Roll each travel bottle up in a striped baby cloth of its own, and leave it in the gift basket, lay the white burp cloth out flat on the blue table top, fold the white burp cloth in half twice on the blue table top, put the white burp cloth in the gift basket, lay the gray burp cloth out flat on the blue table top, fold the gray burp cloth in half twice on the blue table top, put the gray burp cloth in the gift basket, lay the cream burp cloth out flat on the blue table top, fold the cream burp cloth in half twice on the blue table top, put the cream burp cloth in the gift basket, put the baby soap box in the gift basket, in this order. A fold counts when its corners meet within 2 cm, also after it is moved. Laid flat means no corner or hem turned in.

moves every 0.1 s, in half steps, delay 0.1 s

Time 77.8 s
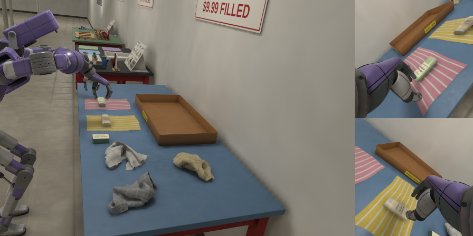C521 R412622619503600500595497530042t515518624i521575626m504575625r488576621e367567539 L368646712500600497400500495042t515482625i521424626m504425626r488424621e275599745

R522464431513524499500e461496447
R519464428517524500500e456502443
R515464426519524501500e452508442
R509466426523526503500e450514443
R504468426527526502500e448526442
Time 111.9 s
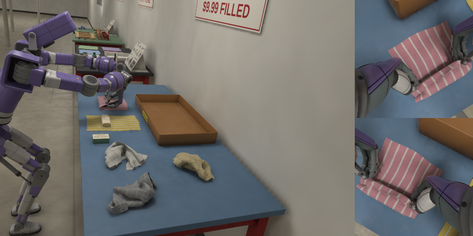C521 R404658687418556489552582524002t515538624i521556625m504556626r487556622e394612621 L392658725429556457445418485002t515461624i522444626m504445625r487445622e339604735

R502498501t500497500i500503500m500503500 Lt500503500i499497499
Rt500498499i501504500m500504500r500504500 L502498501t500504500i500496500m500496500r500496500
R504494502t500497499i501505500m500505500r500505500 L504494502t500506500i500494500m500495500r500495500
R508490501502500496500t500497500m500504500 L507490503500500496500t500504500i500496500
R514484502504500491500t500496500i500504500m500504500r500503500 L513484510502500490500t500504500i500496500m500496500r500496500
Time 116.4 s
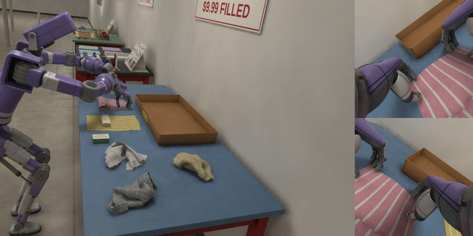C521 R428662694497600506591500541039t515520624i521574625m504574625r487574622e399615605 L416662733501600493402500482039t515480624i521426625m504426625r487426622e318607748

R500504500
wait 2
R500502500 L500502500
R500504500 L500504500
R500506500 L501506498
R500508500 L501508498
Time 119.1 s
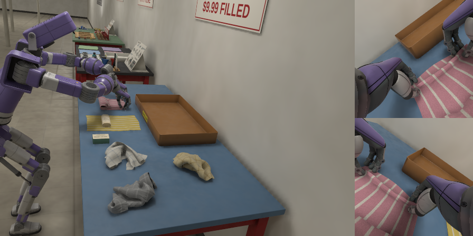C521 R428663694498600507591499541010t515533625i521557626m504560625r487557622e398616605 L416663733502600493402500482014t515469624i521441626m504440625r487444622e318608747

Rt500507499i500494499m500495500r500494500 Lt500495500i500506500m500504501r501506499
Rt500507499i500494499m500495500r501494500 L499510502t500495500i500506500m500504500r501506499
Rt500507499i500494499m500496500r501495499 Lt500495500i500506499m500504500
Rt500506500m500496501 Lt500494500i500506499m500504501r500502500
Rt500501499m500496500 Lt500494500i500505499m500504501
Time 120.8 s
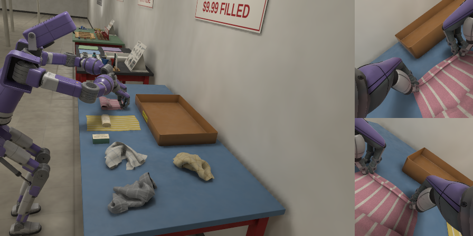C521 R428663694497600507591500541000t514540625i521551626m505550625r488547621e398616605 L416663733501600493402500482000t515462625i521449626m506451625r488453621e318608747

R501504498 L499502502
R501496498499500502500 L497496501
R499486497501500503500 L496486500497502501500
R495476496 L492474499496502500500
R490468494504498502500 L488466497496502500500
R488464493503496503500 L484464498496502498500
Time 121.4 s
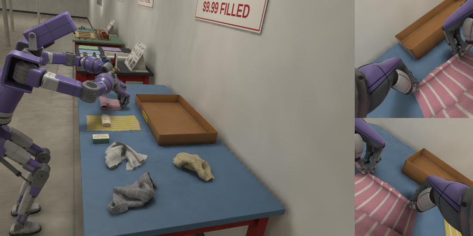C521 R426658694496600508591500542000t514540625i521551626m505551625r488547621e399614603 L414658732501600491401499483000t515462625i521449626m506451625r488453621e316606748

R483464493503496503500 L482464497496504498500
R481466492504498502500 L478466495496504498500
R478470491504498500500 L475468492496504498500
R474472489504496500500 L471472491496504498500
R470476488503496497500 L467476491497504497500
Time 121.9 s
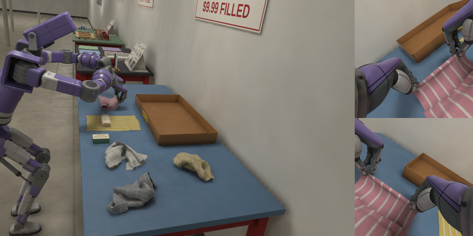C521 R421650692495599511589500545000t514540625i521551626m505551625r488547621e401612599 L408650730502599488401500486000t515462625i521449626m506451625r488453621e310603751

R469478487503496497500e506490481 L465480490498502495500
R467482486505498498500 L466482488498502495500
R466484484505498498500 L464484488496504494500
R465488486505496498500 L462488487496504494500
R465490486506496496500 L462492487496504494500
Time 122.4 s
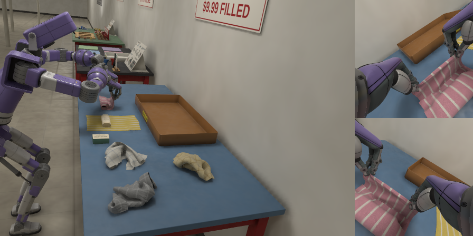C521 R412645688497599516588495547000t514540625i521551626m505551625r488547621e401612594 L399645727507599485401506489000t515462625i521449626m506451625r488453621e299602753

R463494485506496496500 L462496487497504492500
R461500484508494497500 L460500488497506492500
R461508484509494495500 L460506488497506492500
R463512485507494492500e498512480 L462512487497506490500
R465518486507496492500e497512481 L464520488497504490500
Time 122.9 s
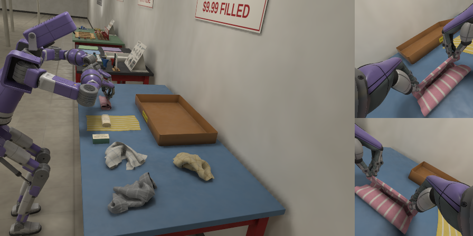C521 R402645685502597523585487550000t514540625i521551626m505551625r488547621e401615589 L389645723514597482401513493000t515462625i521449626m506451625r488453621e287601754

R467520486507496492500 L465522490496504488500
R467524486507494492500 L467526491496506488500
R470528488507494492500 L469530492496506488500
R474532489509494493500 L471532492496506488500
R476534490509494493500 L474534494496506488500
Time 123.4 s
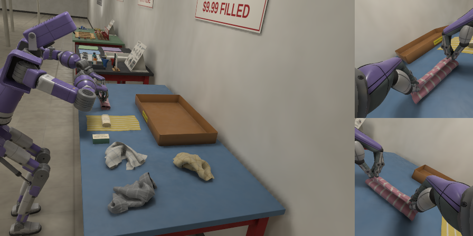C521 R393653682508595531581476553000t514540625i521551626m505551625r488547621e399621584 L380653720525594479403525498000t515462625i521449626m506451625r488453621e275600753

R480532490509496493500 L481534494497504490500
R485528494507496494500 L484530496497504492500
R491522496506498496500 L488524497498504495500
R495516496503498497500 L494518500498502495500
R497510497 L497510501
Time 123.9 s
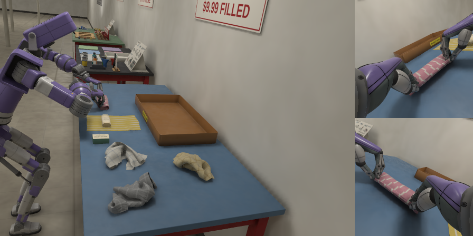C521 R391658681511593536579470554000t514540625i521551626m505551625r488547621e396628580 L377658719530592476405531500000t515461625i521449626m506451625r488453621e272600752

L497504501
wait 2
Rt506537481 Li498523489
R500500500499500502500t504529487i498483492m500493496r499502500 L502500501501500503500t503470486i498517492m498507496r500498500
R500500500497500503500t502509496i499498498m499502499r499508501e505490504 L500500500502500505500t501489495i500500499m498497499r500492500
R500500500496500505500t501501499i500502499m499502500r500506500e506488507 L500500500501500507500t500497499i499498499m499497500r500494500
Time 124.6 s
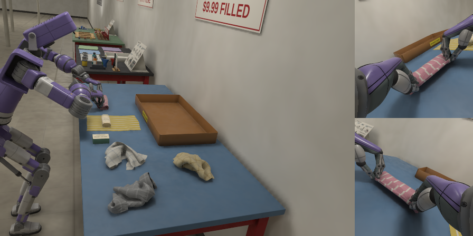C521 R390659680510593536579470554000t514540625i522551626m505551625r487548621e396627580 L377659719529593476405530500000t516461625i523448626m505451625r488452621e272600752

R500500500493502508500t501493500i499508500m500508501r500509500 L498500499503498510500t499506500i498493499m500490501r500491500
R496498498489502511500t502495501i500504500m500504501r500503500 L496498498503498514500t500505501i499497499m500494501r500496500
R491492496485500516500t501491500i499509499m500508500r500507500 L491492496502500520500t500509500i499492499m500491500r500492500
R485484494482500518500t500498500i500504499m500502500r500503500 L485486494503502525500t500503500i500498500m500498500r500497500
R484478491481500520500t500494500i500506500m500506500r500508500 L483478493504500528500t500507500i500494501m500494500r500493500
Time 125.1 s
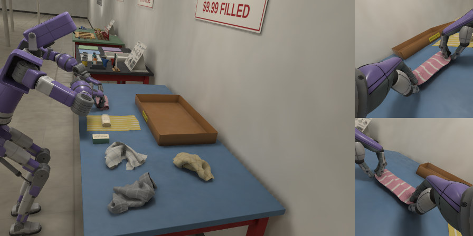C521 R388658679500597525582486556013t515533624i521561625m504561625r487560621e398624584 L375658719514597479401515500013t515467624i521439625m504439625r488440621e274600752

R489472489482500518500t500497500i500502501m500502500r500504500 L486474492507498526500t500503500i500498501m500498500r500497500
R496472488484500513500t500493500i500505501m500506500r500507500 L493472495507498520500t500507500i500493500m500493500r500493500
R504470484486502507500t500498500i500501500m500502500r500502500e511464511 L499468497507496514500t500501500i500498500m500499500r500498500e521490502
R509470482488502504500t500495500i500504500m500505500r500505500 L503470499506496511500t500505500i500495500m500495500r500495500
R511472479490502503500t500499500i500501500m500502500r500501500 L504472500505496509500t500502500i500498500m500498500r500498500
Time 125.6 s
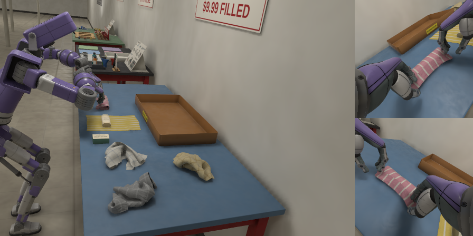C521 R387651675490599512583501556023t515528625i521566626m504566625r487566621e401615586 L372651718499599484400499497023t515472625i521434626m504434625r488434621e279599753

R512476477492502503500t500496500i500504500m500504500r500504500 L504476500504496506500t500505500i500496500m500495500r500495500
R512476477492502503500t500498500i500502500m500501500r500501500 L504476500504496506500t500502500i500499500m500499500r500499500
R512476475t500496500i500504500m500503500r500503500 L504478500t500504500i500497500m500497500r500497500
R514478476496500500500t500498500i500502500 L506478502503496503500t500502500
R513478473496500500500t500497500i500503500m500503500r500503500 L506478500503496503500t500503500i500497500m500497500r500497500
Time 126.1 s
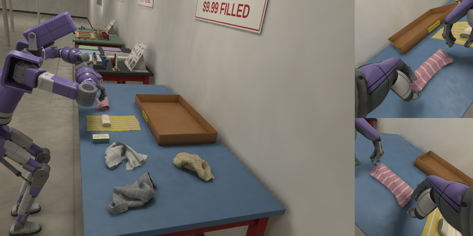C521 R390644669488599506584507554032t515523624i521570626m504570625r487570621e402611582 L373645718494599487400493494033t515477624i521430626m504429625r488429621e283598754

R513480473497502501500 L506480500503496503500
R516480472497502501500t500498500i500502500m500502500r500502500 L508480501t500502500i500498500m500498500r500498500
R516482472t500498500m500502500r500502500 L508480501501496503500t500502500i500498500r500498500
R512484477i500501500 L508484501m500498500
R511486479 L508486501500498500500t500502500i500499500r500499500
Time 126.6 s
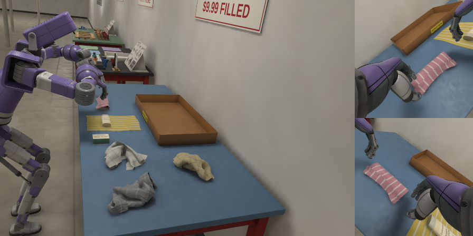C521 R394639662487599504584509553038t515520624i521573626m504574625r487574622e402608575 L375639718492599489401491491039t515480624i521426626m504426625r488425621e287597754

R509488484 L506490502500498500500i500499500r500499500
R506492490 L504494502500498500500
L502496501
hold
R501500498
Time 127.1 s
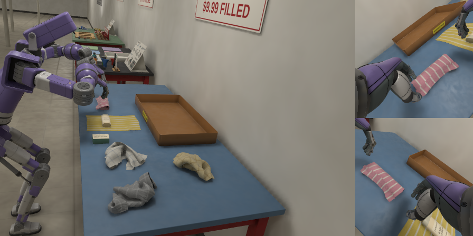C521 R395637659487599504584509554039t515520624i521574626m504574625r487574622e402607573 L376637719492599488401491489041t514482624i521425626m504425625r488424621e288597754

hold
R500500500 L501502498m500499500
L508502497501498498500
L516500493503496499500t501502500i500498500m500498500r500498500
L525502491503492497500
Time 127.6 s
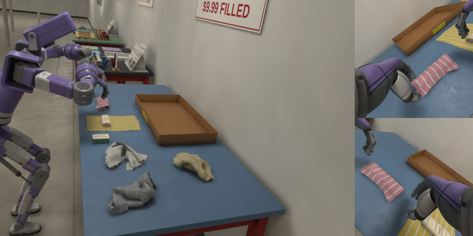C521 R395637659487599504584509554039t515520624i521574626m504574625r487574622e402607573 L377637718493599489401492488042t514482624i521425626m504424625r488424621e290597754

L535504488503490497500t500502500i500498500r500498500
L542508487506488496500t500503500i500498500m500498500r500498500
L548510483506486496500t500502500i500498500r500498500
L549516481506486496500t500504500i500496500m500496500r500496500e558506491
L546520482507488494500t500502500i500498500m500498500r500498500e551506491
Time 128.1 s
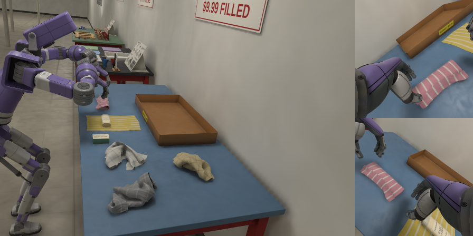C521 R396637659487599504584509553039t515520624i521574626m504574625r487574622e401607573 L389640714497600493403495477050t515486624i521421626m504421625r487420621e303599753

L544526483507488494500t500504500i500496500m500496500r500496500
L541532484504490495500t500502500i500498500m500498500r500498500
L536536485503494497500t500506500i500494500m500494500r500494500
L531540487503496499500t500502500i500498500m500498500r500498500
L522540487t500506500i500494500m500494500r500494500
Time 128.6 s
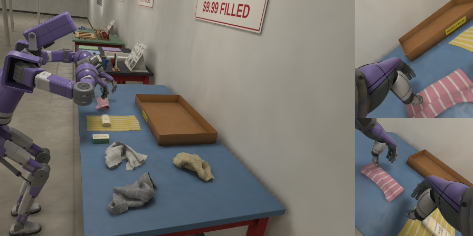C521 R396637659487599504584509553039t515520624i521574626m504574625r487574622e402607573 L398647711500600497405499470060t515491625i521415626m504415625r487415621e314604749

L514536493t500503500i500498500m500498500r500498500
L506528496t500505500i500495500m500495500r500495500
L503522497
L503512499
hold
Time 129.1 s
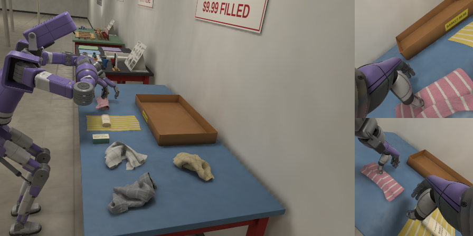C521 R396637659487599504584509553039t515520624i521574626m504574625r487574622e402607573 L401655709500600497405499469072t515496625i521410626m504409625r487409621e316607748

hold
hold
L496500498t500501500r500499500
L494500498t500502500i500498500m500498500r500498500
L491502496
L488504493t500503500i500497500m500497500r500497500
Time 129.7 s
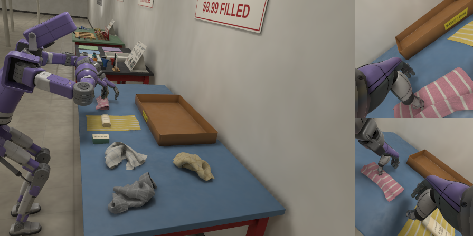C521 R396637659487599504584509553039t515520624i521574626m504574625r487574622e402607573 L401655709501600497405500469075t515498625i521408626m504408625r487408621e316607748

L487506490t500503500i500497500m500497500r500497500
L487510490t501504500i500497500m500497500r500497500
L488514493t501505500i500497500m500497500r500497500
L488518493t501506500i500497500m500497500r500497500
L489520491t501505500i500496500m500496500r500496500e495502502
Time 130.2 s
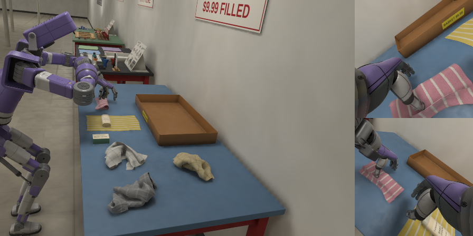C521 R395637659487599504584509553039t515520624i521574626m504574625r487574622e402607573 L397658707500600497405499469088t514506624i521403626m504403625r487403622e314609749

L492520493t501504500i500496500m500496500r500496500
L491518494t501503500i500497500m500496500r500496500
L490518494i500497500m500496500r500496500
L488514493t500501500m500497500
L486512492t500501500i500497499m500496500r500497500
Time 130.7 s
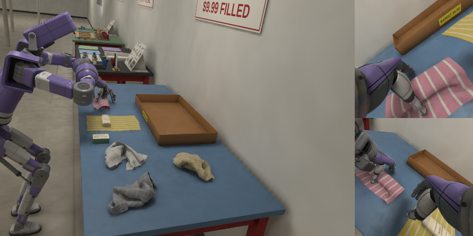C521 R396637659487599504584509553039t515520624i521574626m504574625r487574622e402607573 L395662705501600497405500469096t516511623i521398625m504397626r487397622e313610749

L484508491
L482504491i500497499r500498500
L482502491
L486502492
L490502494m501501500
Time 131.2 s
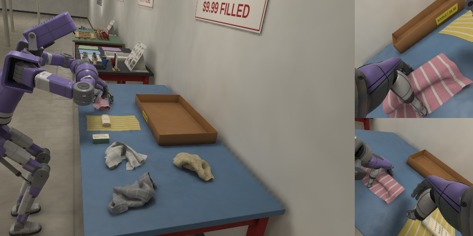C521 R396637659487599504584509553039t515520624i521574626m504574625r487574622e402607573 L390663703501600497405500469096t516512623i521395624m504393625r487394622e311611749

L493502497
L496502498m501502500
L498502499
Lm500503501
hold
L500500500i500501500m500504501r500501500
L502498501m500505501
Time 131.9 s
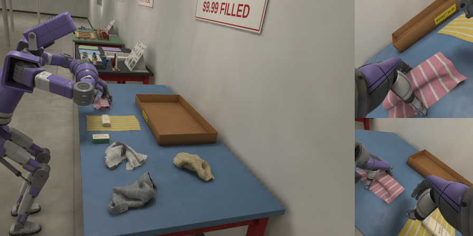C521 R395637659487599504584509553039t515520624i521574626m504574625r487574622e402607573 L389663702501600497405500469096t516512623i521395624m504392625r487394622e311611749

L504496502t499497501i500502501r500503500
L506492502i500502501m500504500
L508490501t500494501i500506501r500502500
L510492502t500494501m500504500r500505500
L510496502t500495500i500504500m500505500
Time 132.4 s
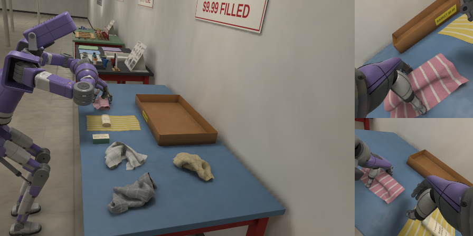C521 R396637659487599504584509553039t515520624i521574626m504574625r487574622e402607573 L390662702501600497405500469092t515507624i521401626m504399625r487397622e312610749

L508500501t500496500i500504500r500505500
L508502501t500494500i500506500m500506500r500507500
L506502502t500496500i500504500r500505500
Lt500496500i500503500m500505500r500505500
Lt500496500i500504500m499505500r500505500
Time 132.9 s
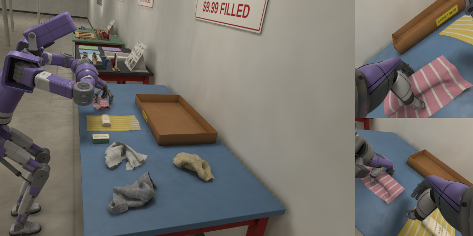C521 R396637659487599504584509553039t515520624i521574626m504574625r487574622e402607573 L392662703500600497405499469077t515499625i521408626m505407626r487407622e313611749

Lt500496500m499505500r500505500
Lt500496500i500503500m500505500r500505500
Lt500496500i500504500m500505500r500505500
Lt500496500
Li500503500
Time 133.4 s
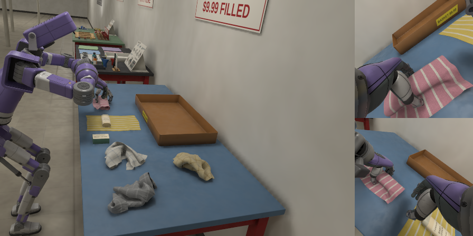C521 R396637659487599504584509553039t515520624i521574626m504574625r487574622e402607573 L392662703501600497405500469062t515492625i521414626m504415626r487415622e313611749

Lt500496500m500502500r500504500
Lt500499500m500501500r501500500
Lt500496500i500502500m500502500r500504500
Lt500498500m500503500
Lt500496500i500504500m500504500
Lt500500499i500500499m500501500r500502500
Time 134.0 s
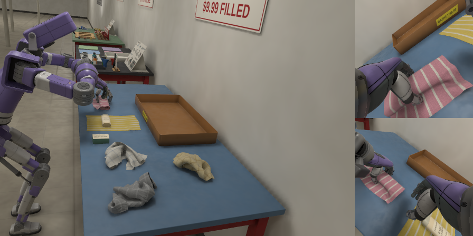C521 R396637659487599504584509553039t515520624i521574626m504574625r487574622e402607573 L392662703501600497405500469054t515487625i521418626m504419626r487420622e313611749

Lt500493499i500504499m500502499r500503500
Lt501486498i500507499m500504499r500504500
Lt501482498i500510500m500506499
Lt501482497i500510499m500506499r500505500
hold
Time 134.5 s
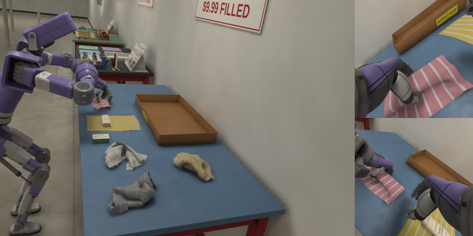C521 R396637659487599504584509553039t515520624i521574626m504574625r487574622e402607573 L392662703501600497405500469049t516485624i521420625m504421625r487421622e313611749

L502500501m500506499
hold
hold
Lt500481497
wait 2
Li500510499
hold
